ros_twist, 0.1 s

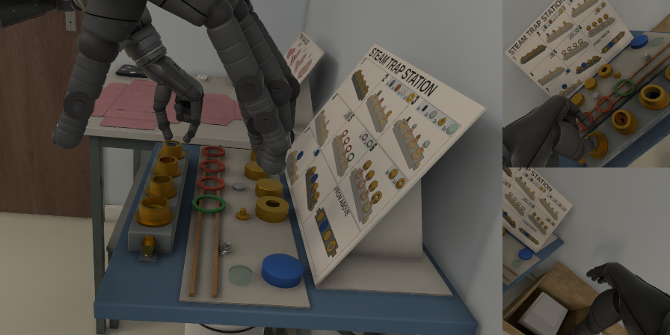R 472 -339 284, 0 0 -100, 100 0 0, 96, tips 15 -12 123, 21 106 124, 4 106 125, -13 107 122, -28 104 102. L 473 190 82, -1 0 -100, -98 18 1, 9, tips 15 -30 124, 16 -64 125, 7 -44 70, -10 -41 62, -21 -40 56. Base. Camera 478 -603 386, 15 90 -41, 99 -12 11

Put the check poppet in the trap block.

right_twist: {linear: {x: 0.000, y: 0.000, z: 0.000}, angular: {x: 0.00, y: 0.00, z: 0.00}}
right_gripper: {position: 0.096}
right_thumb: {thumb_x: 0.000, thumb_y: 0.000, thumb_z: 0.000}
right_index: {index_x: 0.000, index_y: 0.000, index_z: 0.000}
right_middle: {middle_x: 0.000, middle_y: 0.000, middle_z: 0.000}
right_ring: {ring_x: 0.000, ring_y: 0.000, ring_z: 0.000}
right_little: {little_x: 0.000, little_y: 0.000, little_z: 0.000}
left_twist: {linear: {x: 0.141, y: -0.194, z: -0.017}, angular: {x: -0.04, y: -0.01, z: -0.47}}
left_gripper: {position: 0.011}
left_thumb: {thumb_x: 0.000, thumb_y: 0.000, thumb_z: 0.000}
left_index: {index_x: -0.004, index_y: -0.009, index_z: 0.000}
left_middle: {middle_x: 0.000, middle_y: 0.000, middle_z: 0.000}
left_ring: {ring_x: 0.000, ring_y: 0.000, ring_z: 0.010}
left_little: {little_x: -0.002, little_y: 0.000, little_z: 0.010}
cmd_vel: {linear: {x: 0.000, y: 0.000}, angular: {z: 0.00}}
